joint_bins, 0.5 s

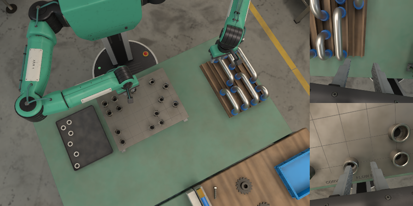R joints 93 21 -100 120 -92 82 -89, 421 -10 970, 0 -1 -100, 14 -99 1, 35. L joints 103 84 -93 121 96 -98 37, 435 443 1077, 0 0 -100, 0 -100 0, 42. Torso joints 662. Base. Camera 784 20 2081, -23 7 -97, 32 95 -1

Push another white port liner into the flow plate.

134 193 122 143 128 128 78 82 129 128 129 127 129 127 127 97 125 128 128 128
